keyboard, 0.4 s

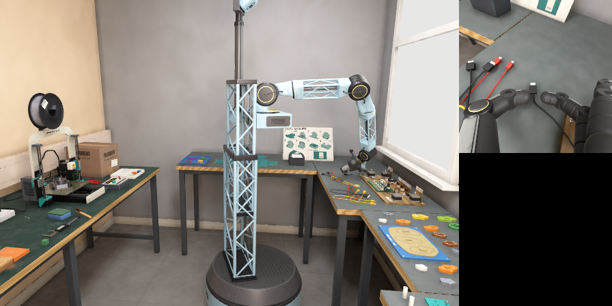R 839 598 2143, -12 63 76, 96 -12 25, 17, tips 0 -22 158, 30 119 162, 0 19 160, -30 125 157. Base. Camera 635, 0 21 98, 100 0 0

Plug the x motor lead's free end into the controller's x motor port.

> a1 f5 w2 x1 index 0 -2 2
